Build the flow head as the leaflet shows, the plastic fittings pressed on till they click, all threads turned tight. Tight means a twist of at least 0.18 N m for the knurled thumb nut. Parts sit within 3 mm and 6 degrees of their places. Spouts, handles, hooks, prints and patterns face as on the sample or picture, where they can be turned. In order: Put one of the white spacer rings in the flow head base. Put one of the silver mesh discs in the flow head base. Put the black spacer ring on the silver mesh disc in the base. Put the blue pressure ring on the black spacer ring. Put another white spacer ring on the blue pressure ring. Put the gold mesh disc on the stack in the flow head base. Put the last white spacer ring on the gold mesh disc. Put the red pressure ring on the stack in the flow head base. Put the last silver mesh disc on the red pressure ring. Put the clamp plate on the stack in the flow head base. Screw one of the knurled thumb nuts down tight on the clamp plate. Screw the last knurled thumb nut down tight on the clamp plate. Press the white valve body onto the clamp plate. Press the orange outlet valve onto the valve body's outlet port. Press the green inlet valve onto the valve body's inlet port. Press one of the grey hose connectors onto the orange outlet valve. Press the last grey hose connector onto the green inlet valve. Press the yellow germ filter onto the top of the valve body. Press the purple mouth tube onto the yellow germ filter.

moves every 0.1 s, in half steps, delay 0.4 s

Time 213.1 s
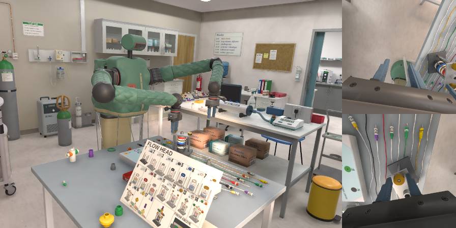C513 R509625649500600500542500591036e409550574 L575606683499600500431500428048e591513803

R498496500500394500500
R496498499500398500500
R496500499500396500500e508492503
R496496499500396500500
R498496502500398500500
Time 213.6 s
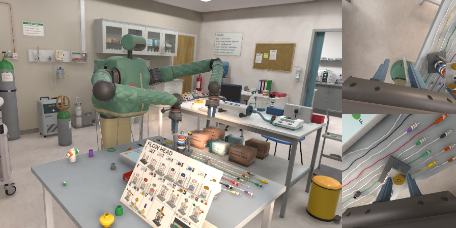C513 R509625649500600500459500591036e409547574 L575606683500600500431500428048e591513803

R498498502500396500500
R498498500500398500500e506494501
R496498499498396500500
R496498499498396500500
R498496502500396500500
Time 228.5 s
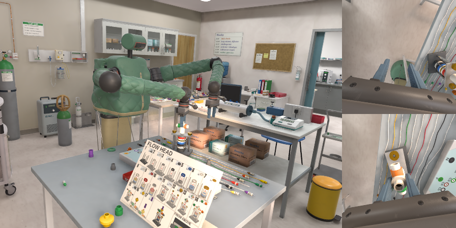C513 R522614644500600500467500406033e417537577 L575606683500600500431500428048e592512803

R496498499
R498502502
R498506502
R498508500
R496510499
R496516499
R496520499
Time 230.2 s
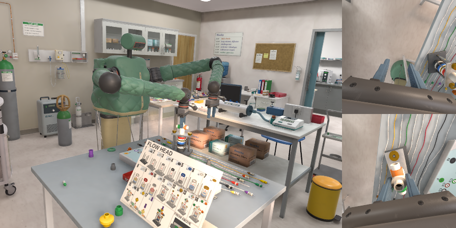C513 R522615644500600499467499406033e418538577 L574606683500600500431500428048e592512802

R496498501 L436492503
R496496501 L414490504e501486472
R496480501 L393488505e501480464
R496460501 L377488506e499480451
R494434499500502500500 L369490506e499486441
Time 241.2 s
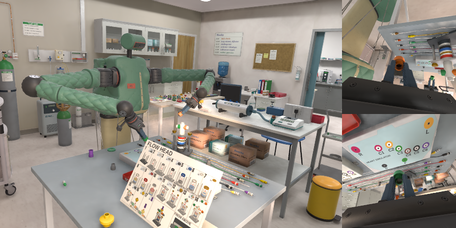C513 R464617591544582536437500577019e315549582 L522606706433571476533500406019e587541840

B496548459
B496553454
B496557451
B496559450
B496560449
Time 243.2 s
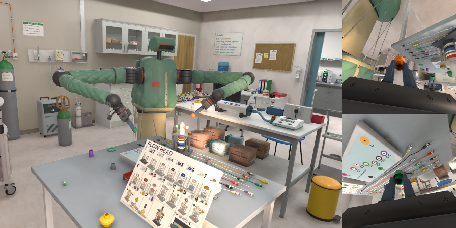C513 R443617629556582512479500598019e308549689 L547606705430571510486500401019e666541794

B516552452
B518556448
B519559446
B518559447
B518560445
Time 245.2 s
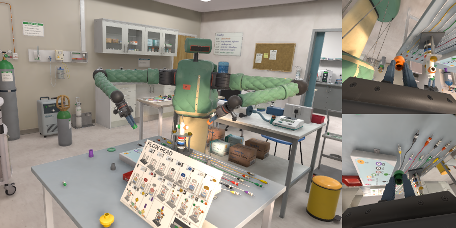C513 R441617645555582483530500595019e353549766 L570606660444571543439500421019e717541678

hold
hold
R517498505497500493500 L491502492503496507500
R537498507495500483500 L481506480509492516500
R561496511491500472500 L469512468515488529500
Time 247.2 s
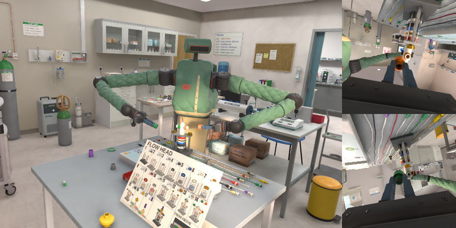C513 R476616650589536471531501595019e355564765 L553612641408515537462498407019e713568675

R572496507491502472500e525586472 L460504497504496509500e469566494
R572496505495500483500e527574464 L470498507e476550496
R555494498498500491500e521548465 L486496508500498502500
R538496495497500495500e516532468
R516496499498500498500
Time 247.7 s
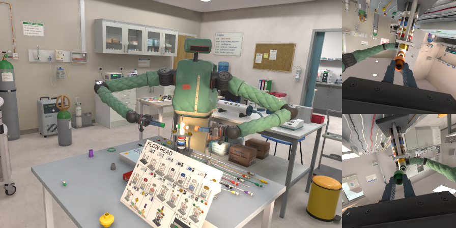C513 R488615652594509469532500595019e357576762 L546614637406503533467500406019e708587676

hold
R500498502
hold
R504498501 L497498504
R515498497 L487498506e485518493
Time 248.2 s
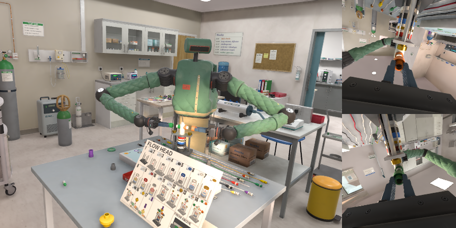C513 R501615651595500468532500595019e362587756 L542615638405500532468500405019e705593677

R521498494 L480498509e479526492
R521498494 L478498508e479528492
R519498495 L480496509e481526492
R517498497 L484496509e483524495
R514498499 L486496508e484524497
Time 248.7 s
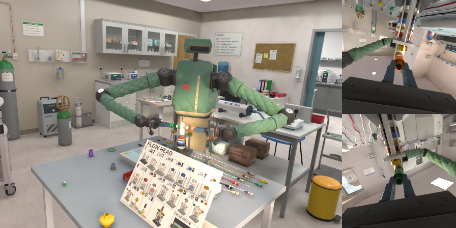C513 R502615651595500468532500595019e362588755 L541615638405500531469500405019e705594676

R514498499 L487496506e482524497
R512498500 L489498506e484522497
hold
hold
hold
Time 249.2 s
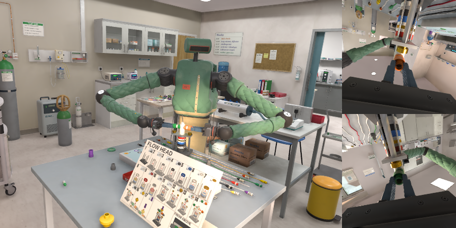C513 R507615649595500469531500595019e364590750 L535614640405500532468500405019e702600676

hold
R506498499 L495498505
R511498498 L491498506e484520497
R513498498 L489498506e482528499
R515498497 L486498508502500500500e482528499
R519498495 L480498509e479526494
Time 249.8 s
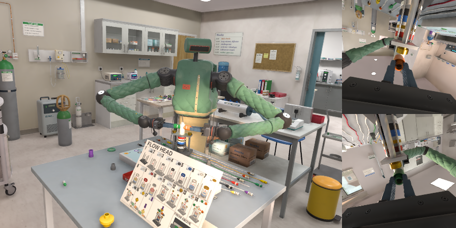C513 R509615649595500468532500595019e365591749 L534614640405500531469500405019e700602676

R523498494 L476498510e475528493
R528498493 L471498513e473530493
R532498492 L467498514e471530491
R534498492 Le472526487
L467498514
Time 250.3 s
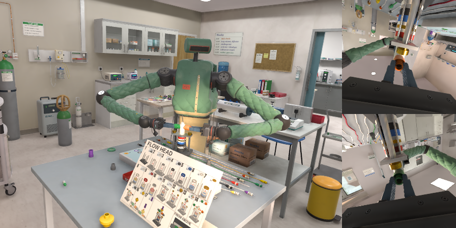C513 R509615648595500468532500595019e365591748 L534615640405500532468500405019e699606678

R532498492
hold
L469498515
R525498495 L475498514
R517498497 L484498511e482522497
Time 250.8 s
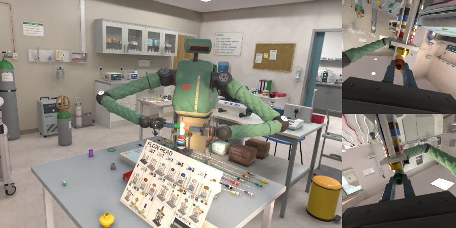C513 R510615648595500468532500595019e365591748 L533614640405500532468500405019e698609679

R509498498 L491498506e483526503
R502498500500500500516 L497498504500500500516e487522506
Le489514502
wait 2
R499498506 L501496504
R486498510 L514496501
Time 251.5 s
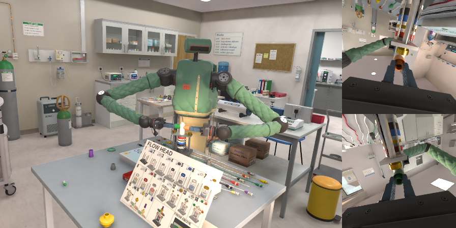C513 R510615648595500469531500595019e365591748 L533615640405500532468500405019e698612681

R470498511500500502500 L530498493498500498500
R448500507501500506500 L549508478494502489500
R433506498504500511512 L557518466490502478512
R432514473508500524500e482440497 L546526462485504469500
R436522450510500534500e487430469 L529530465483506462500
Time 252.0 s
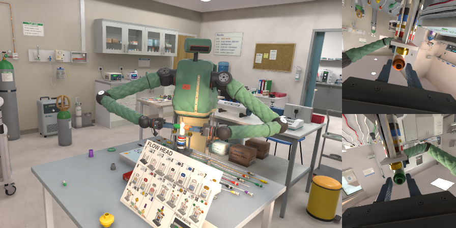C513 R508615649595500468532500595035e365591749 L534614640405500532468500405035e698612682

R435528431513500541500e495428450 L520532467480506456500
R425532419516500548500e502440445 L521534465477506447500
R419532410517500550500e510452437 L523536462474506442500
R417534408515502550500e518452422 L524538458472508442500
R417534410515502550500 L527540454472508440500
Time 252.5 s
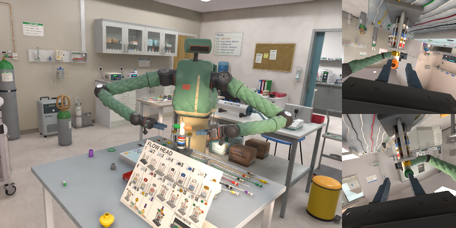C513 R492618644593517469532500595047e360577752 L545620632409524533465497406035e704599678

R415534407515500552500 L530540449473506438500
R417532410515500550500 L531540445472506440500
R417530410515500550500 L533540443472508442500
R415530409515500550500e554454394 L530536449474508442500e436476437
R415528411515500550500e563456392 L527532454475508447500
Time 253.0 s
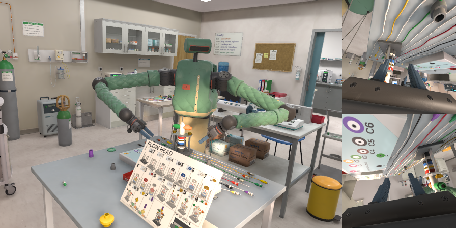C513 R470628619576560474532500595047e362561736 L552631620437573527457496410047e699584664

R413526411515502550500e571466389 L524524460478506455500
R417528411515500550500e582478387 L519516473485504469500
R427524422514500545500 L510508488491502482500
R437518432513500539500 L505502497496502491500
R449514448509500530500
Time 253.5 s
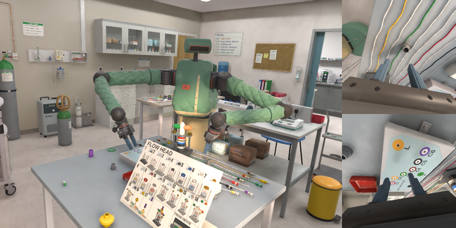C513 R449637597546587485532500595047e372548712 L559641606479597510451498413047e685577650

R465510467506498521500
R481506482504498513500
hold
R500502502500500502500
hold
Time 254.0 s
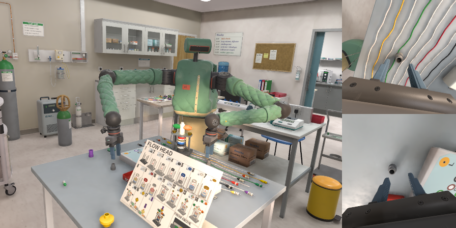C513 R427643575508600498532500595047e389543690 L562645600500600500448500415047e680575645

hold
hold
R502512502500500500490 L500510500500500500489
R502526502 L500524500
R502536502 L500536502
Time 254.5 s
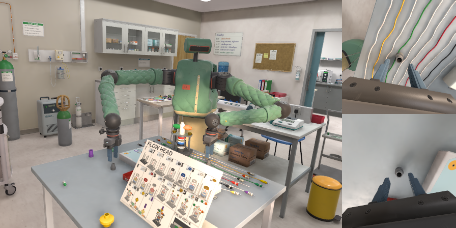C513 R424645571500600500532500595047e393543686 L562645600500600500448500415047e680575646

R502536500 L500538502
R500530502 L500528502
R499518504 L502516502
R499506504 L502506502
hold
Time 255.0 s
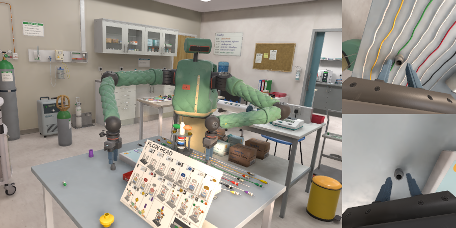C513 R424650570500600500532500595037e394546685 L562650600500600500448500415036e679578646

hold
R500496502500500500474 L498498502500500500474
hold
hold
hold
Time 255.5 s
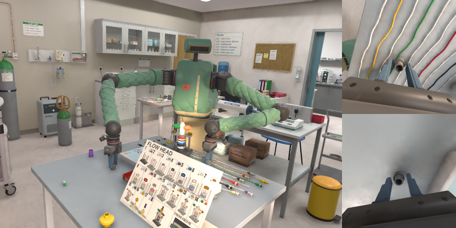C513 R424655571500600500532500595037e395549685 L562655600500600500448500415036e679580646

hold
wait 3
R500482502e517502485 L502480502
R501464504 L499460506500500502500
R511442516499500494500 L496438520506498513500e513484504
R524436535497500485500 L492426533513496527500e529486518
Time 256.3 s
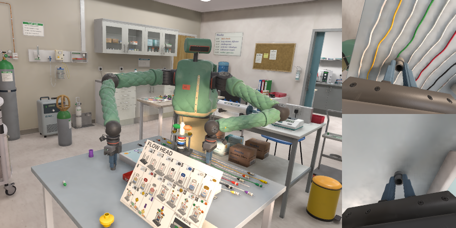C513 R424655570500600500532500595019e395549685 L562655600500600500448500415019e679580646

R546444559489500470500 L487436540520494544500e544502535
R565458579484500452500 L484456544524494555500
R574468593483500446500 L483464546528492560500
R579468600483500446500 L481460547529492562500
R581468602483500446500e440548597 L482456552529492562500
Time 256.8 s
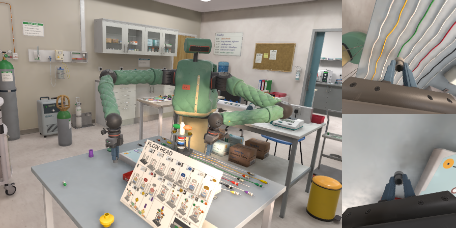C513 R427645574505600499532500595019e390542689 L561644603490599505449499414019e684576649

R581466602485500448500e450550593 L484454554529492562500e539534556
R584464607485500446500e456558594 L484452554529492564500e534538557
R580462604483498448500e466560587 L487450550529492564500
R578466606483498448500 L487456546529492564500
R575462601485500450500 L487458538528492560500
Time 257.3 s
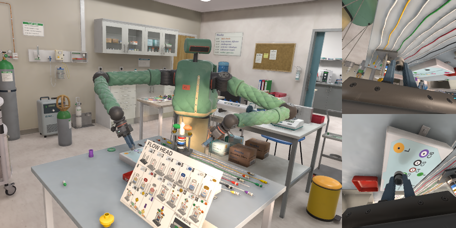C513 R447636598547587483532501595019e369549717 L557632616441577525457496410019e700582664

R566466593486500455500e488558567 L485464536522494549500
R562470585487500459500e491552559 L483468538516496535500
R559472580487500459500e498562553 L477474534511496526500
R562470583486498453500e501564549 L473484527509498518500e478554510
R562466585483498450500e504562543 L470492519506500511500e470560507
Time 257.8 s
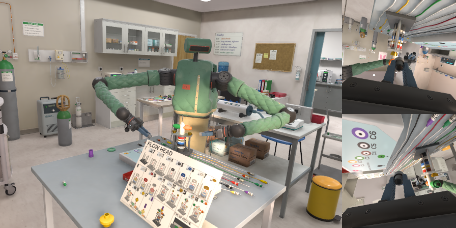C513 R470625628582550472532500595019e359563744 L553619629408520533466498406019e708593680

R561470568487500461500e509558526 L480494509
R561478554491500472500e512558514 L491498502
R554486526495500485500e515554495
R542494502497500493500 L502500502500498502500
R525498496
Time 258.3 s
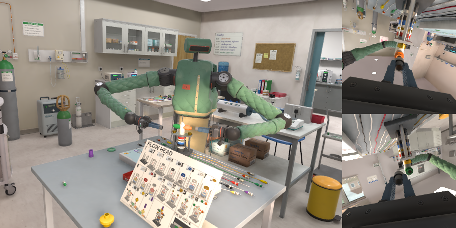C513 R485617647594515469531500595019e358576760 L547614636405501532468500405019e706606686

R508498499500500498500 L502498502500500500500
hold
hold
hold
hold
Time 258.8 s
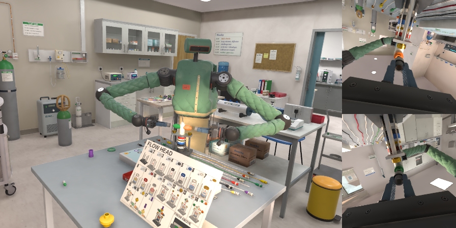C513 R497615653595500468532501595019e361587760 L546615636405500531469500405019e705608686

R511498498 L491498504e485516495
R521498496 L480496509e479526494
R523500494 L478496510e476530496
R521498496 L480496509e478528496
R519496497 L484498507e481522494
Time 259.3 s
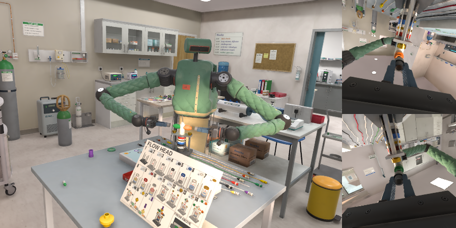C513 R497615653595500468532500595019e361587760 L546614636405500531469500405019e705607686

R516498499 L488498508
R514498499 L488498508
R513498498 L487498506
R511498498
R504498501
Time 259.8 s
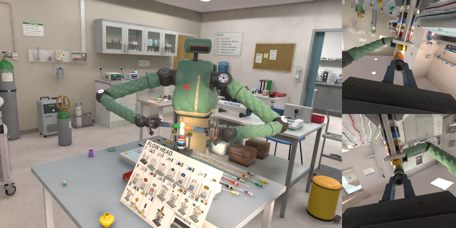C513 R503615651595500468532500595019e362590756 L541615638405500532468500405019e701613686

hold
hold
R506498501 L495496505
R510498500 L491496506
R513498498 L489498506
R515498497 L487498506
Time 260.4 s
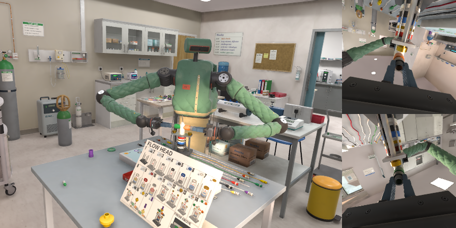C513 R505615650595500468532500595019e363591754 L539615639405500531469500405019e700614685

R519498495 L482498509
R525498495 L476498510
R530498493 L472498511
R532498492 L467498512
R534498492 L467498514
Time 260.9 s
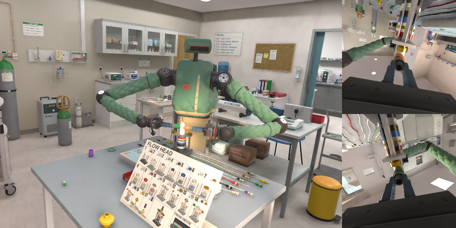C513 R505615650595500468532500595019e364591753 L538614639405500532468500405019e699614685

hold
hold
R525498495 L475496512
R519498497 L484496509
R510498500 L491496506
R504498503500500500516 L497496504500500502516
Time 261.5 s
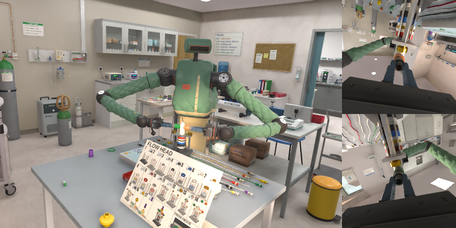C513 R505615650595500469531500595019e364591753 L538614639405500532468500405019e699615685

R502498502 L500496502
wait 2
R497498504 L504498503
R482498509 L514498499
R465498514500502502500 L530498493500500500540
R440498517501500504500e479462535 L549498487500500500540
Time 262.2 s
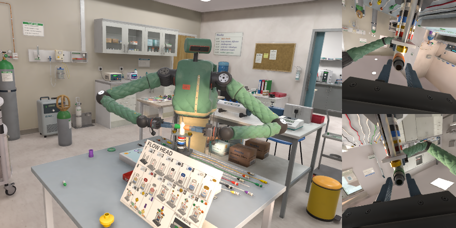C513 R506615650595500469531500595035e364592753 L537614639405500532468500405035e699615685

R415500519502500511512e471438546 L567496480500500500523
R392504515507498528500e469424555 L582496474e526496535
R376510512513498541500e473422560 L590498474e523506543
R364510508514498547500e477424557 L588500475e521504538
R363510505514498547500 L575498477e513508531
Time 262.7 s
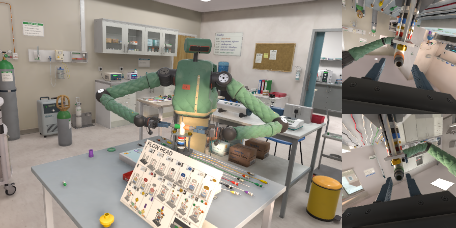C513 R498615652595501468532500595035e361587759 L544615637405500532468500405075e702613688

R361510505512498545500 L556498482e504510521
R361510505512498543500 L539498487e502504509
R359510505512498543500 L519498495e500502500
R358508507512498543500 Le495504495
R358508507512498543500
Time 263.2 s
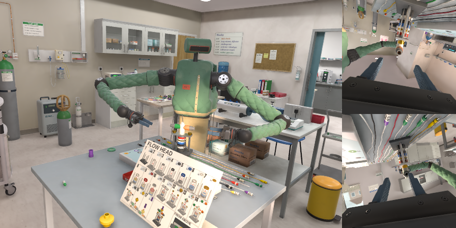C513 R465618655589536471530501595047e354566776 L566614630405500532468500405080e710611699

R356508508512498545500
R358506509514498545500
R360504507512498543500
R361504505512498543500
R360504507512498545500
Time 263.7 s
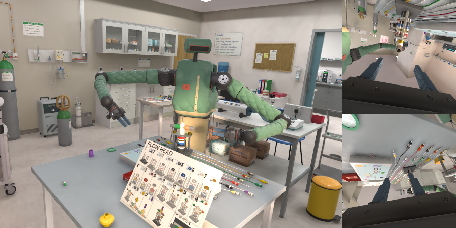C513 R430620656571567478529501596047e353555787 L571614628405500532468500405080e712610700

R360502507512498545500
R360500507512498543500
R377500506511498539500e499498473
R395500505510498534500e499496471
R424496502507498526500
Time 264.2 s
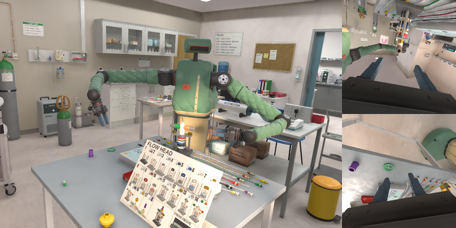C513 R388623659535593489527501596047e352552789 L570615628405500532468500405080e712610700

R451498501505498517500
R480498500
hold
hold
hold
